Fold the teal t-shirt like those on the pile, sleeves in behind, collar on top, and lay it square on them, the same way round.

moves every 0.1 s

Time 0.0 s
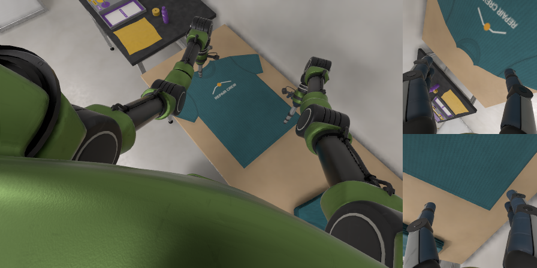C571 R612704351500600500534500594126t500425646i512574647m488574647e586618293 L507691415516588545471548417126t500575645i512426647m488426647e474628322 E519571

R499498498 L499499499
B500500496
B500500486
B500500473
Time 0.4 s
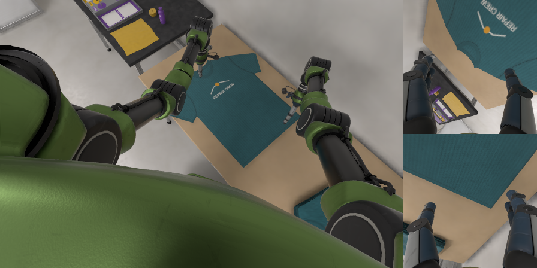C572 R613704351500600500534500594126t500425646i512574647m488574647e586618294 L507691415516588545471548417126t500575645i512426647m488426647e473628322 E519571

R500499497 B500500460
B500500448
B500500438
B500500431
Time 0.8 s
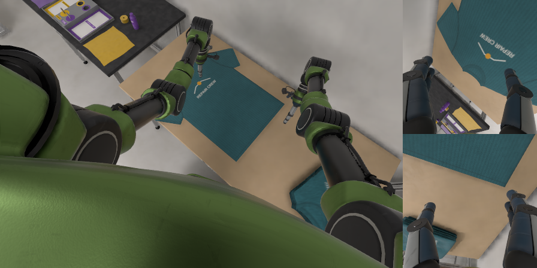C572 R612704351500600500534500594126t500425646i512574647m488574647e584618295 L507691415516588545471548417126t500575645i512426647m488426647e471628322 E519571

B500500427
B500500425
B500500426
B500500430
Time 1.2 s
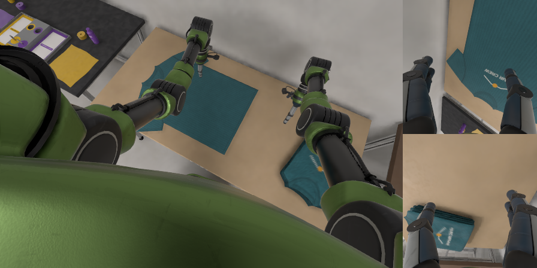C572 R612704351500600500534500594126t500425646i512574647m488574647e584618295 L507691415516588545470548417126t500575645i512426647m488426647e471628322 E519571

L499499498 B500500437
B500500445
B500500456
B500500469
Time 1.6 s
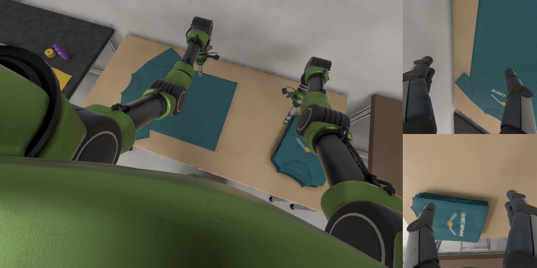C571 R612704351500600500534500594126t500425646i512574647m488574647e584618294 L506691415516588545470548417126t500575645i512426647m488426647e472628322 E519571

B500500482
hold
hold
hold
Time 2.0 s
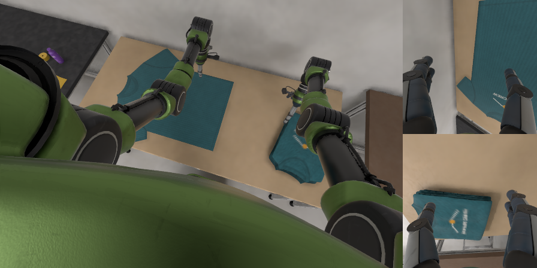C571 R612704351500600500534500594126t500425646i512574647m488574647e586618293 L507691415516588545471548417126t500575645i512426647m488426647e474628323 E519571

hold
hold
hold
B500502500
